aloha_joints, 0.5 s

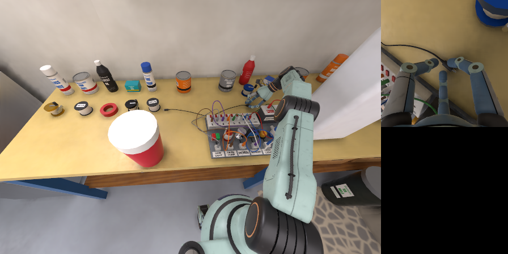R joints 31 72 29 30 87 64, 627 -247 26, 9 49 -86, -16 -85 -50, 22, tips 0 -22 147, 17 6 145, -16 6 145. Torso joints 317. Base. Head -5 55. Camera 41 204 639, 57 -5 -82, -9 -100 0
[0.546, 1.263, 0.512, 0.530, 1.516, 1.120, 0.15, 0.000, -0.022, 0.147, 0.017, 0.006, 0.145, -0.016, 0.006, 0.145, 0.317, 0.000, 0.000, 0.000, -0.086, 0.958]

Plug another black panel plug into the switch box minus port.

[0.477, 1.107, 0.741, 0.566, 1.466, 1.102, 0.20, 0.000, -0.022, 0.147, 0.019, 0.011, 0.146, -0.019, 0.011, 0.146, 0.317, 0.000, 0.000, 0.000, -0.086, 0.958]
